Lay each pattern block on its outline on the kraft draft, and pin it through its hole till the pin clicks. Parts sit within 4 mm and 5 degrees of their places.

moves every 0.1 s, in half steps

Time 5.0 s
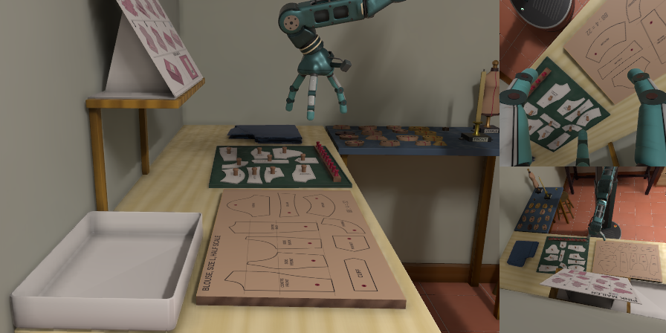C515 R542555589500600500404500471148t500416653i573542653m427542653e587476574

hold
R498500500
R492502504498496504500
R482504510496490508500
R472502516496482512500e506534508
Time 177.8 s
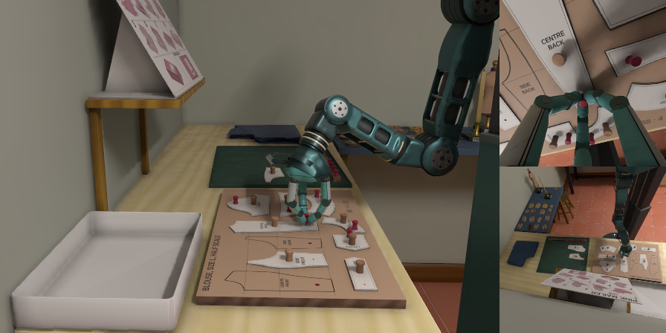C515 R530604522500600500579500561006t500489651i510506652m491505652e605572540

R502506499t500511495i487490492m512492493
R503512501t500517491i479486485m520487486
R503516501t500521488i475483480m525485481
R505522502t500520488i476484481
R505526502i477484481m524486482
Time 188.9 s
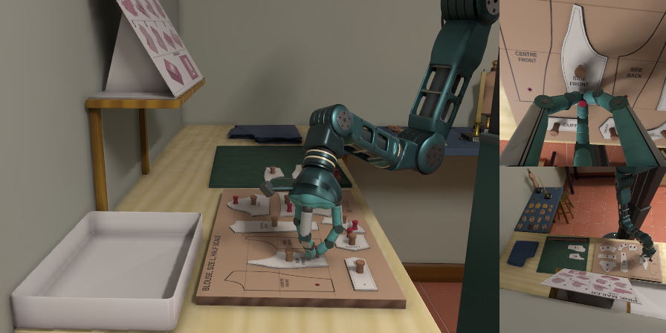C515 R529604479500600500546500589006t500489651i509505651m490506651e591568526

hold
hold
hold
R501514502t500513493i484490489m516490490
R504522503t500519488i476486481m524485482
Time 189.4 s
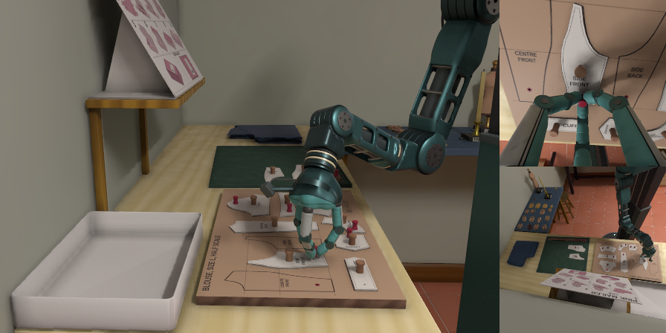C515 R529605479499600500546500589005t500489651i509505651m490506651e592568526

R505526504t500520488m524485482
R506530504i476486482m524485482
R505536506m524485482
R507540505t500518489i476486481m525486481
hold
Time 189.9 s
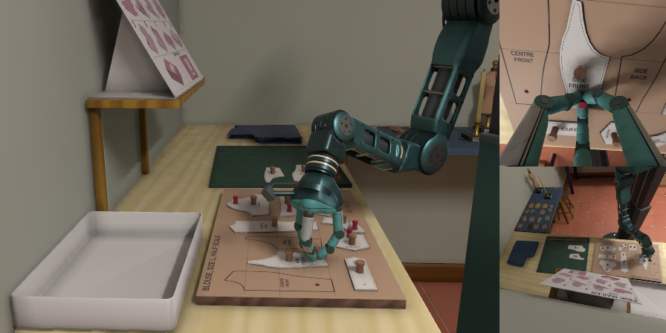C515 R529607479498600499546502589004t500490650i508505650m491505650e593568527

hold
R505526504
R502516504
R501506502
R498498501
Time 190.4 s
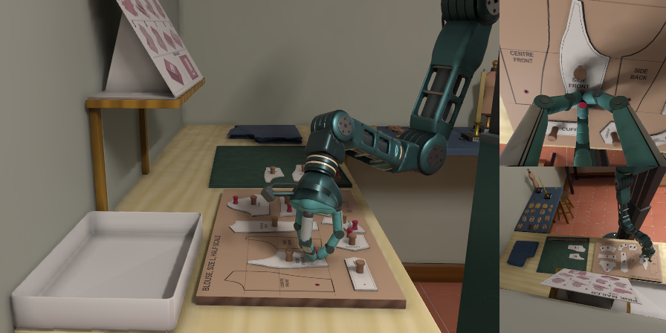C515 R529606479499600499546501589004t500490650i508505650m490506650e592568526

R500496500
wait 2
R500498500t500515492i481489487m519489487
R500500500t500505497i493496496m507496496
Rt500499500i501500500m499500500
Rt500499500
Rt500498500i501501500m499501500
Rt500498500i501501500m499501500
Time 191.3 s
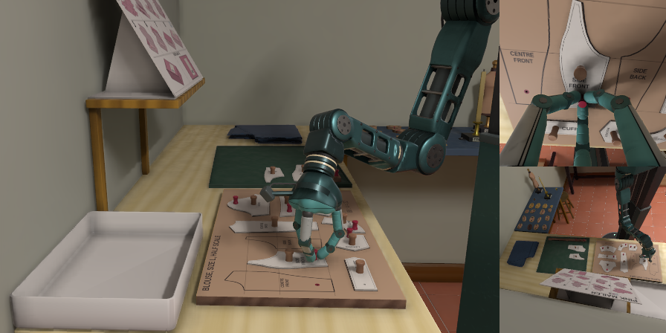C515 R529606479500600500546500589009t500487651i510506651m488507651e592568526

Rt500494500i506504500m495503500
R500498500t500489501i512507501m489506501
R500482500m491505501
R499460503t500493501
R494440519t500497501i503502501
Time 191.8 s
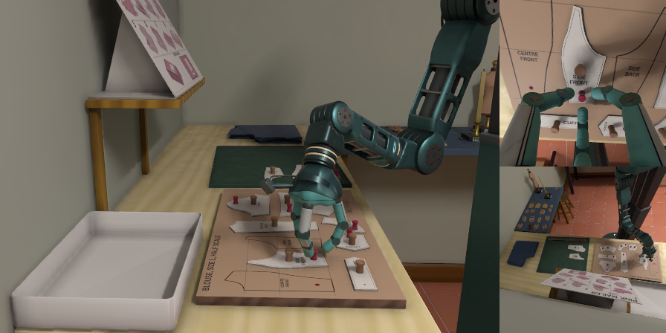C515 R529601479500600500546500589033t500475652i522512652m479512652e591567526

R491434543m499501501
R481448582500502500500
R474470615501504497500
R470488634501506497500
R472496638502506499500
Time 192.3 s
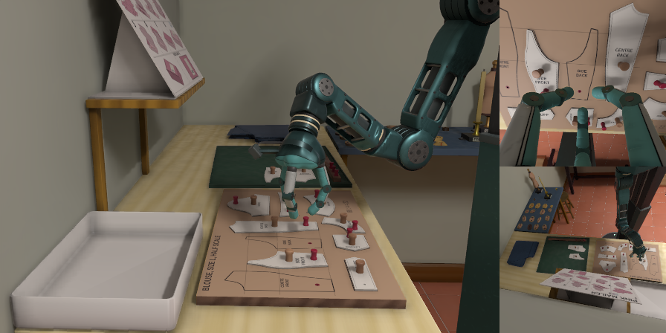C515 R524591501500600500548500588035t500475652i522513652m478513653e587567532

R475500639502506499500
R478502637504506498500
R481500638504508500500
R484500639503508501500
R486500640503506501500
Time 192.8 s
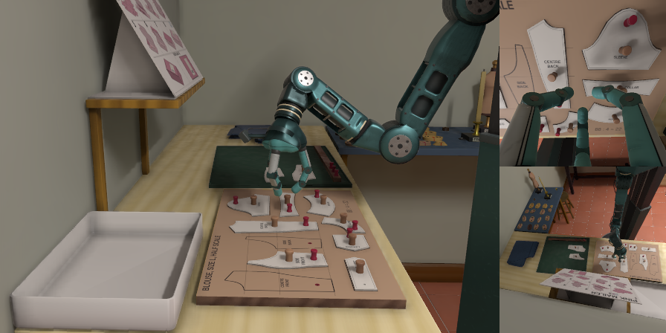C515 R518592540500600501554499584035t500475652i522513652m478513653e585567545

R486500640503506501500
R488500639503506501500
R488498639503506501500
R490500638503506501500
R493500639502506504500
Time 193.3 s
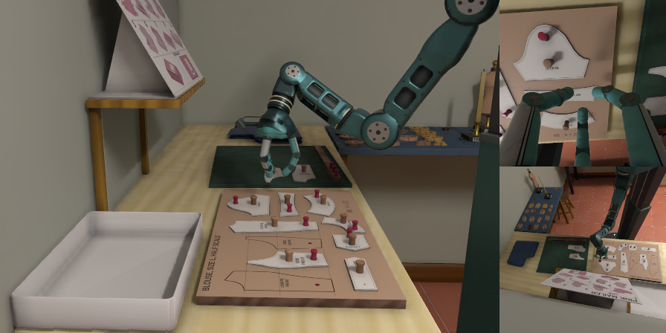C515 R515592576500600502558499581035t500475652i522513652m478513653e580562560

R495500640503506505500
R497500639503508505500
R502500639505508504500
R503500638505508506500
R507506636506508508500
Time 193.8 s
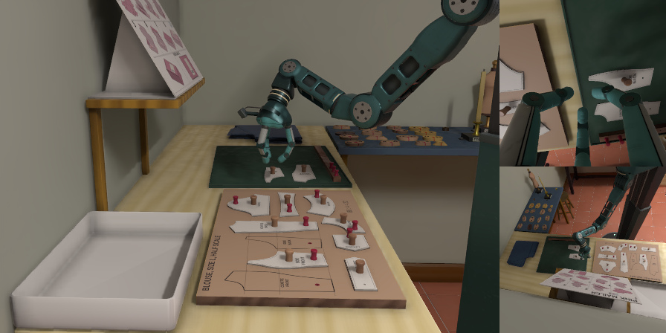C515 R515592612495600504564500577035t500475652i522513652m478513653e577553578

R511514627507508510500
R512522606506506508500
R511528582507504505500
R506530551505504504500
R505528527
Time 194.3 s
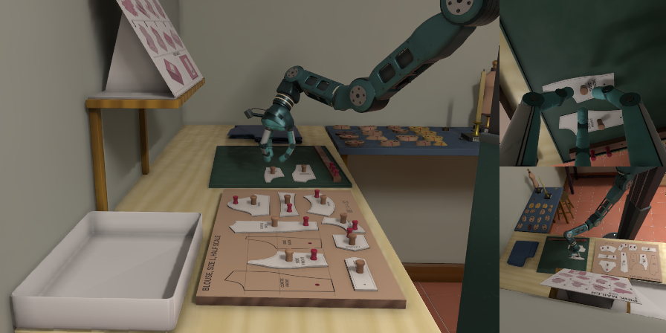C515 R517598634490599509567501574035t500475652i522513652m478513653e577545591

R500516509
hold
hold
R500500500
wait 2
R500516500t500503500i498499500m503498500
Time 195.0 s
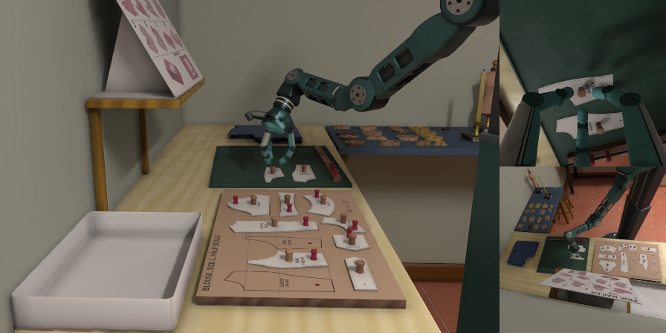C515 R517600635489599509567500574035t500475652i522513652m478513653e577544592

R500530500t500505500i496498500m505497500
R500536500t500505500
R500528500t500505500i496498500m505497500
R500520500t500505500i496498500m505497500
R500512500t500505500i496498500m505497500
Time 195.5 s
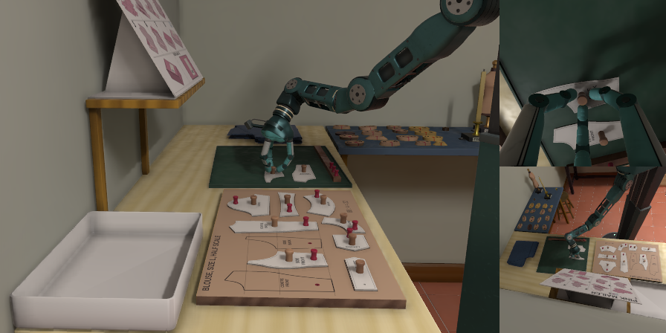C515 R517607635489599509567500574022t500482653i518510652m484509653e577544592

R500506500t500505500i496497500m505497500
Rt500505500i496497500m505497500
Rt500505500i496497500
Rt500501500i498499500m501499499
Rt500503498i495497497m506497496
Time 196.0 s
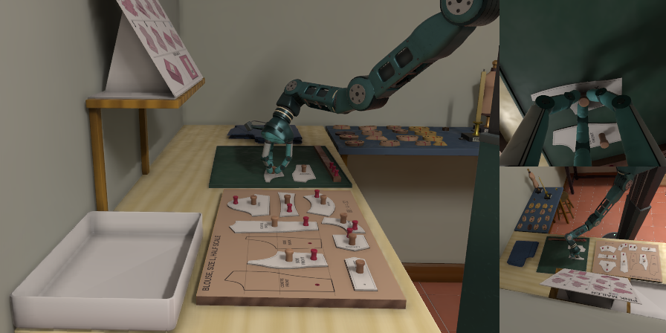C515 R517607635489599509567500574012t500487653i514508653m488507654e577544592

Rt500507496i490494494m511494494
R500498500t500510494i487493492m513492492
R500492500t500509495
R500476500t500508496i489494494m512493493
R499458498502498499500
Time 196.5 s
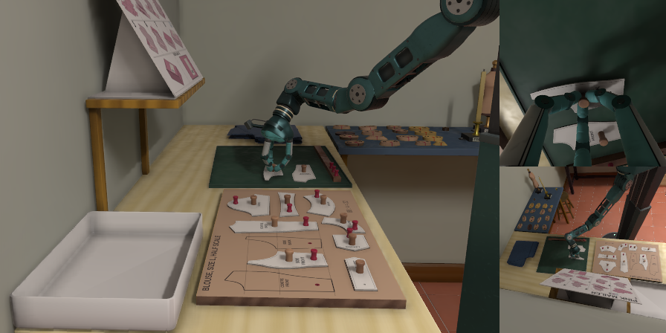C515 R517605635489599509567500574008t500489651i512507652m490506652e577544592

R493436495503492501500
R483424489504482500500
R468436481509466500500
R453458470513452500500
R447478467516444501500
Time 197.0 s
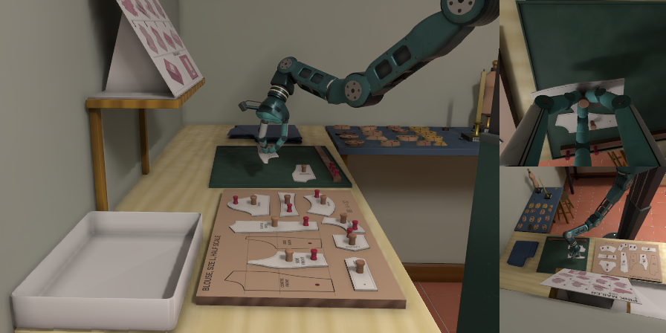C515 R513591632487598512554496584008t500488652i512507652m490506652e573541591

R444486466516442501500
R447490467516442501500
R449488466518444500500
R450490465518444500500
R452490464518444500500
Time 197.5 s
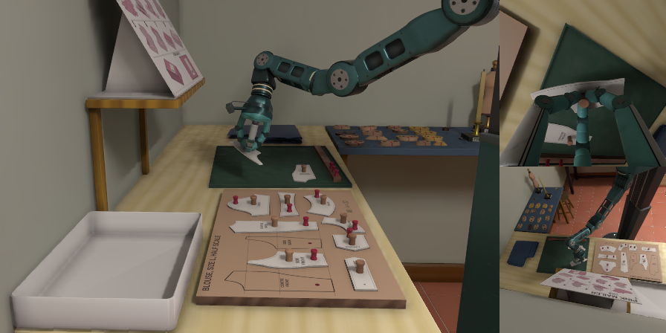C515 R497587622478596519501481598008t500488652i512507652m490506652e562533587

R454490463518442500500
R454490463518442500500
R458490461516444501500
R459490460516444501500
R463490458517444498500
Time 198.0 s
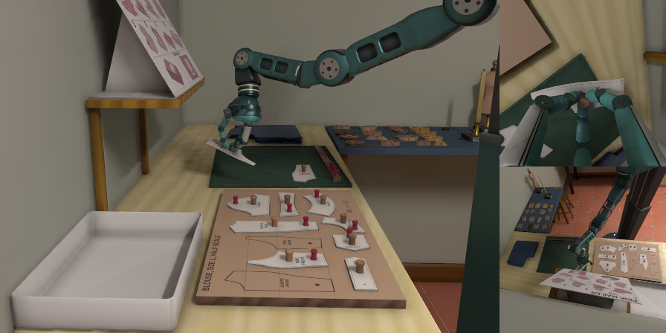C515 R486585613467592520454466582008t500488652i512507652m490506652e553526582

R464492456517442498500
R466492455517442498500
R468494456517444498500
R472494454517444498500
R475494452517444498500
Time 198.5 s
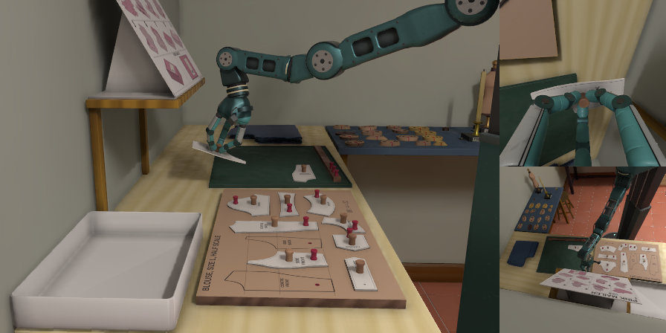C515 R478583602461591516423458548008t500488652i512507652m490506652e546522573

R478496448516442496500
R482498447516442496500
R485500445515444494500
R490502445516444492500
R491500444516444492500
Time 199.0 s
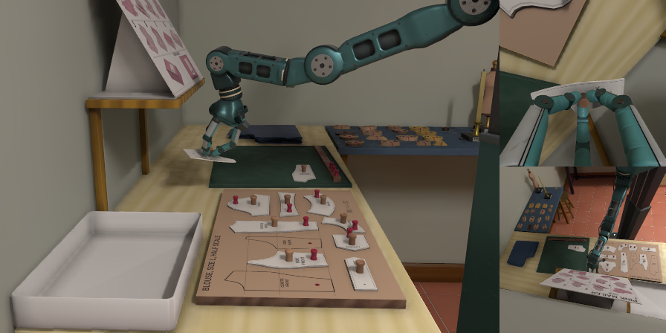C515 R472582587458591507409459493008t500488652i512507652m490506652e544524564

R497504441513442491500
R500506439512442489500
R504506437512442489500
R509506435511444490500
R513508433510444488500
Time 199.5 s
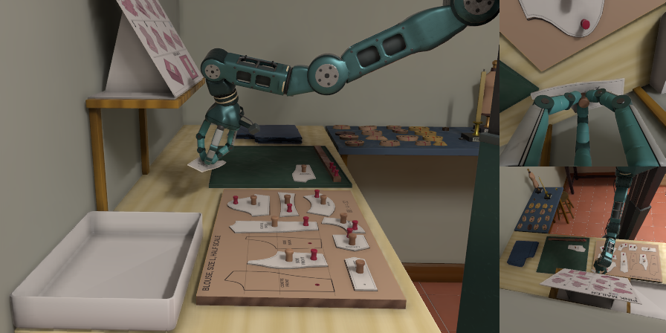C515 R473584573465594498420469449008t500488652i512507652m490506652e544529553

R517508433509444486500
R522510430509442486500
R529510429509442486500
R531510425507442487500
R537508423507442487500
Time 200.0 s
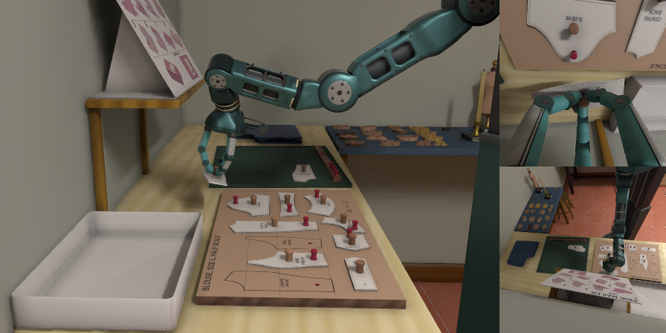C515 R479586553480598491457483411008t500488652i512507652m490506652e548537542

R543508422508442489500
R549508421508442489500m511493494
R553508419507442492500
R557508414507442492500
R563508413508442494500
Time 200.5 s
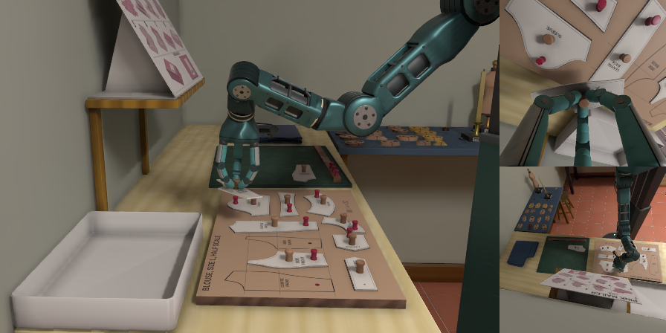C515 R492588532493599491506492401008t500488652i512507652m490506652e559549531

R567508412508442494500
R570508412509442495500
R570510412507442496500
R569514415508444498500
R561520426508452498500
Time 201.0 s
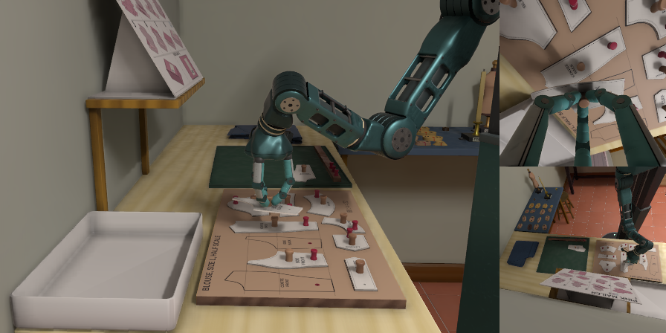C515 R510591510500600498554498416008t500488652i512507652m490506652e575559522

R550524440505462497500
R534526460504476498500
R518524477502486499500
R507516492
R503506496499498498500
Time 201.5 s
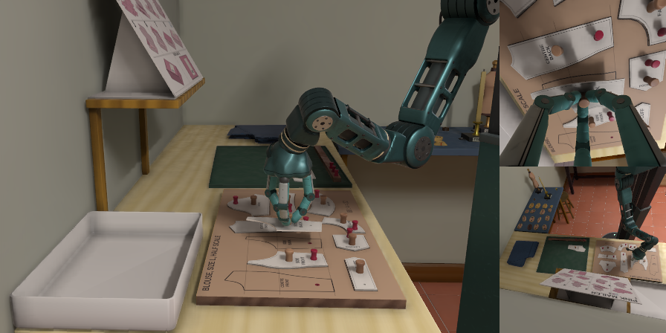C515 R518596500501600502571501429008t500488652i512507652m490506652e582562519

R500502500
hold
R498502501
R500516500498498501500
R500532500496498500500
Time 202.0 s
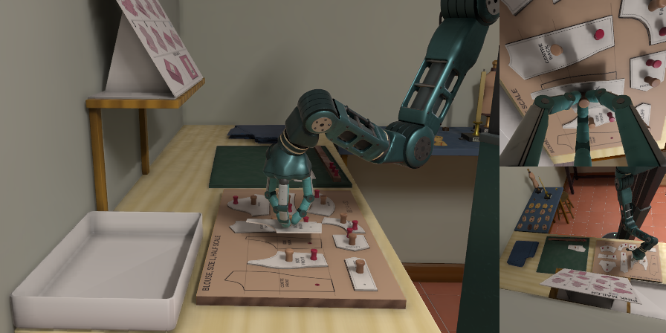C515 R518598500501600501571500430008t500488652i512507652m490506652e583563520

R500538500496498500500
R498534501
R498524501498498501500
R500514500
R502506499
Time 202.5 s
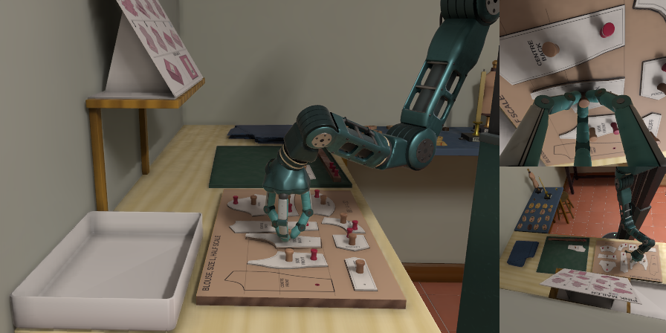C515 R518605500501600499572498431008t500488652i512507652m490506652e585564521

hold
hold
R500500500
Rt500506497i492495496m508494495
Rt500502499i497498499m503498499
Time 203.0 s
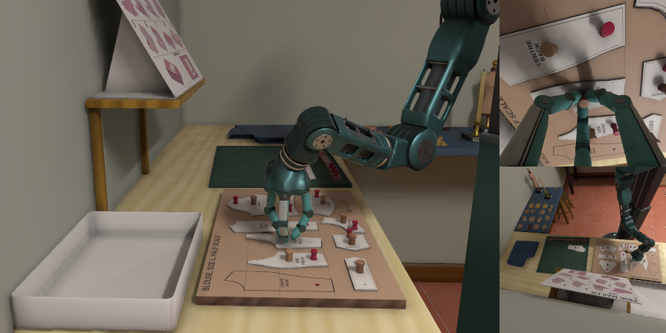C515 R518606500501600499572498431008t500488652i512507652m490506652e585564522

Rt500499500i501500500m499500500
Rt500499500i501501500m499501500
Rt500498500i502501500m498501500
Rt500498500i502501500m498501500
Rt500494500i505503500m494504500
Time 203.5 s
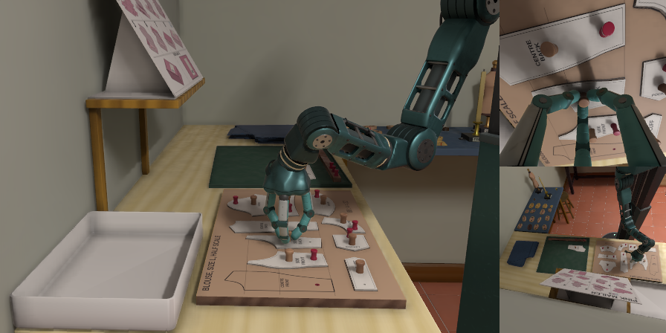C515 R518606500501600499572498431014t500485652i515508652m488507653e585564522

Rt500494500
Rt500495500i503502500m495503500
hold
R500496500
R500480500t500499500
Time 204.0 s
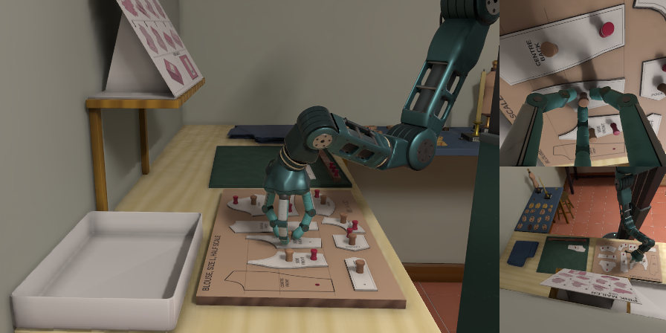C515 R518605500501600499572498431025t500480652i518511652m482510653e585564522

R500460504
R503442523500504500500
R508436550501508497500
R515452591501514497500
R521474624501520497500
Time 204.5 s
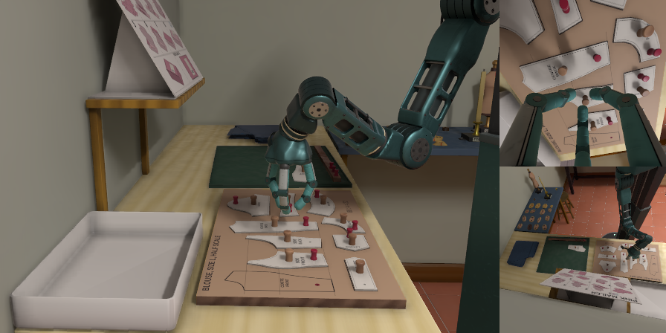C515 R519593510502600499568498427026t500479652i518511652m482510653e583564524

R527492641502522499500
R531498644502522499500
R535502642502522499500
R536502641501522497500
R538500640502522499500
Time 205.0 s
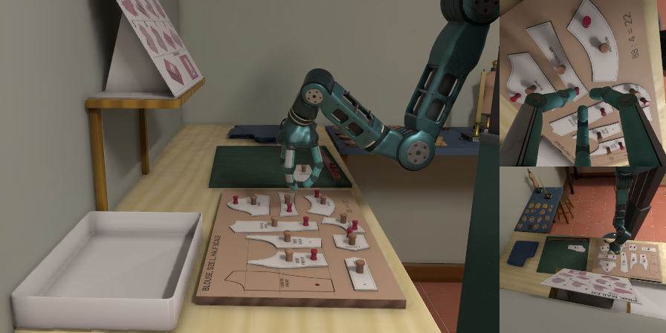C515 R528592550503600498551497414026t500479652i518511652m482510653e591569539

R541500641502522499500
R544500639502522499500
R544500639504522498500
R545500636504520500500
R545500636504520500500
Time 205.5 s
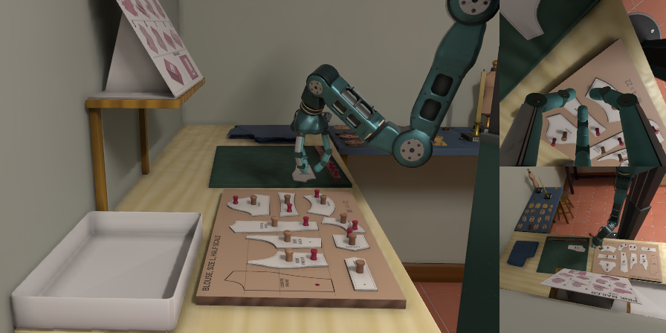C515 R540592585502600498534498406026t500479652i518511652m482510653e596570549

R550500636503522501500
R550500636503522501500
R552502637503520501500
R553502634503520501500
R558506630504520503500
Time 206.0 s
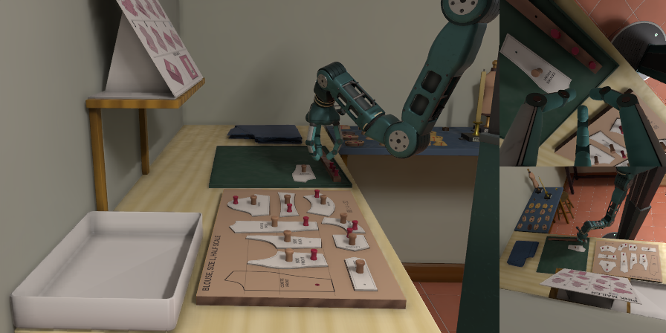C515 R552592617502600499517498402026t500479652i518511652m482510653e596568562

R556514622504518503500
R548524601503514501500
R536532578503512501500
R523534549
R511530526503504501500
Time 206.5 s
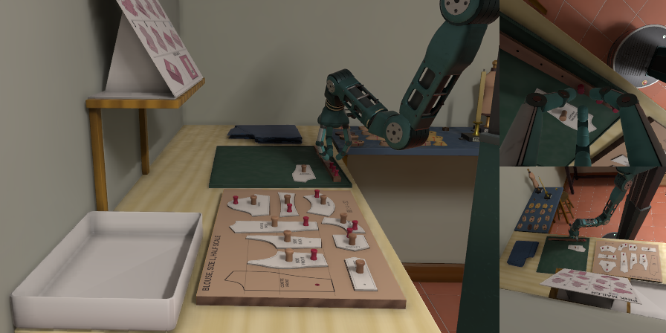C515 R564599641500600500505500400026t500479652i518511652m482510653e598565572

R503518510
hold
hold
hold
R499512498t500504500i496498500m504497500
R499524498
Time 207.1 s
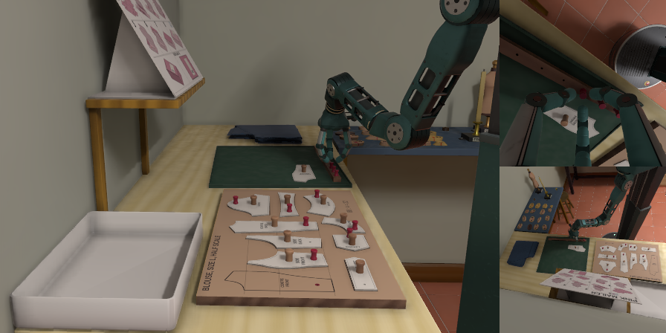C515 R564601641500600500505500400025t500479652i518510652m482510653e599566572

R499526498m505497500
R500518500t500504500i496498500m505497499
Rt500504501i496498501m505497500
Ri496498500
R500500500t500504500i496497500m503498500
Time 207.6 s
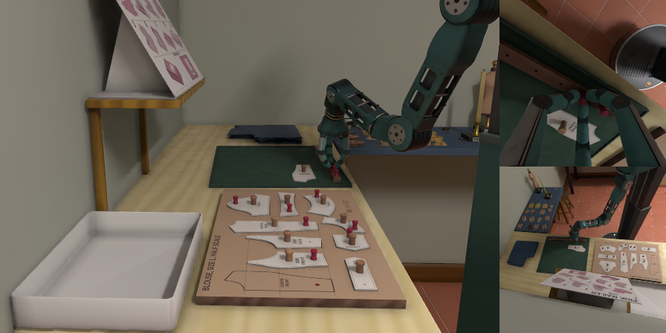C515 R564605641500600500505500400011t500486653i512507653m489506653e599566571

Ri496498498m503498498
R500498500t500506497i492496496m507496496
R500494500t500509495i488493493m512493493
R500478500t500509495i488493493m512493493
R498460496
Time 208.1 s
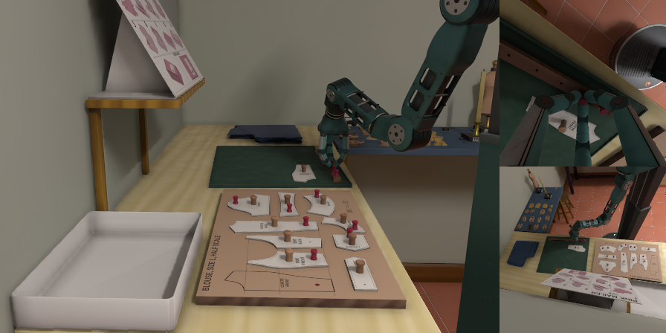C515 R564604641500600500505500400006t500488652i510506652m491505652e599566571

R492442480500496500500
R481436454499492498500
R466452416499486498500
R455474386499482498500
R453492369498478496500
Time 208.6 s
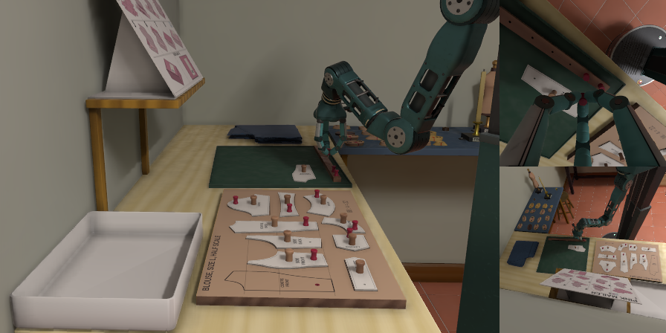C515 R558591626501600501513501401006t500488652i510506652m492505652e597567566

R453498365498478496500
R456500363499478498500
R459500364497476499500
R461502363497476499500
R463502362497476499500
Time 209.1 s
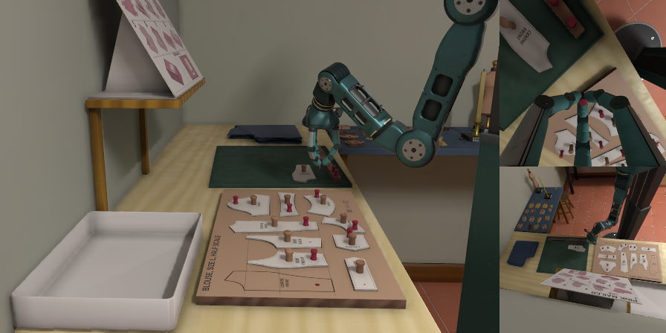C515 R547591591502600501533500406006t500488652i510506652m492505652e600571551

R464502361497476499500
R467502362496474500500
R467502362496474500500
R467500362496474502500
R469500361498474501500
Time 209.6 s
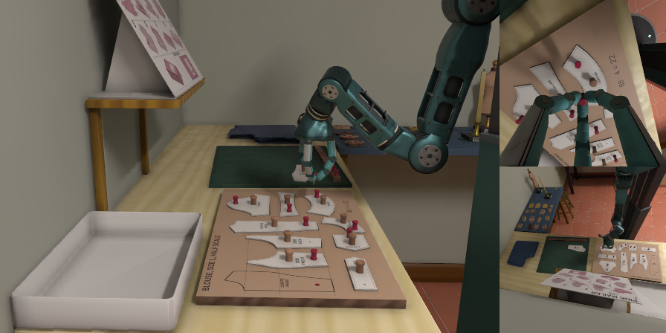C515 R539591559502600500551499414006t500488652i510506652m492505652e600572541

R473500359498474501500
R474502358498474501500
R477502359496476502500
R481504362496476502500
R482506368499476503500
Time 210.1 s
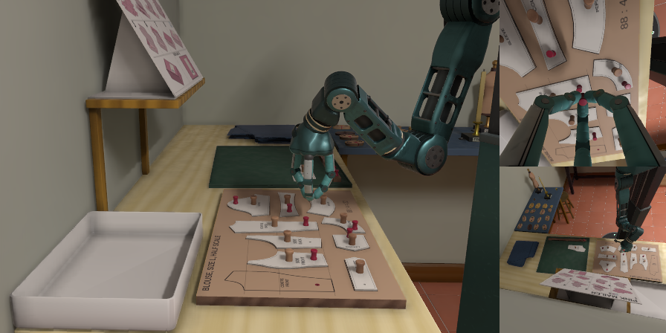C515 R532591520501600500571499429006t500488652i510506652m492505652e595569531

R485512384499480503500
R489516409498484501500
R493520438498490501500
R495518464498494501500
R499512485
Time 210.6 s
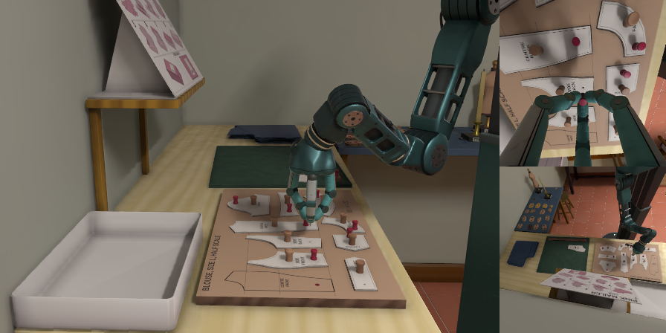C515 R530595499500600501579500439006t500488652i510506652m492505652e592567523

R499504494498498501500
hold
hold
R500516500
R501532497
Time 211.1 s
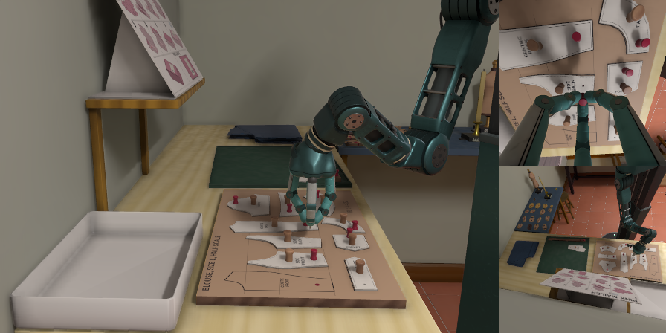C515 R530597498500600500580500440006t500488652i510506652m492505652e592567523

R502536499i488493492m510495494
R502528499
R500520500
R500516500
R500512500
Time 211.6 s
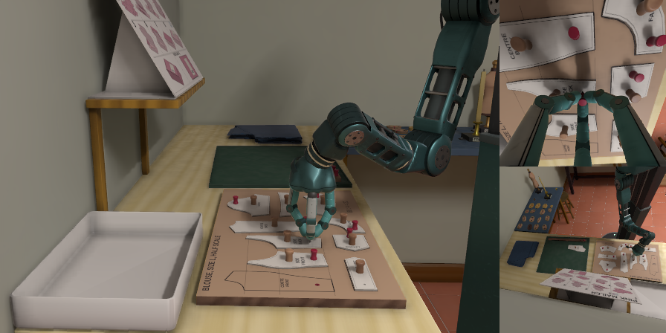C515 R530603498500600500580500440006t500488652i510506651m491505652e594568524

R501510502
R501510502
hold
hold
Ri489494494m510495494
